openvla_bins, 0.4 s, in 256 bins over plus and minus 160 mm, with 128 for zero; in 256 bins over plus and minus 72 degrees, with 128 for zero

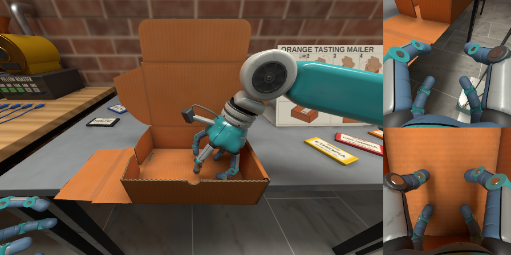R 40 85 311, -34 78 52, 68 -18 72, 64, tips 0 -39 123, 38 0 123, 0 38 123, -38 0 123. L -250 170 205, 88 -1 47, 45 -26 -85, 60, tips 0 38 123, 36 0 123, 0 -36 123, -36 0 123. Base. Head 0 33. Camera 1045, 0 -84 -54

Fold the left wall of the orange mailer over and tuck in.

128 128 128 128 128 128 143 128 128 128 128 128 128 128 128 127 127 128 127 134 165 159 134 133 116 129 128 128 128 128 128 128 128 128 128 128 128 128 128 128 128 128 128
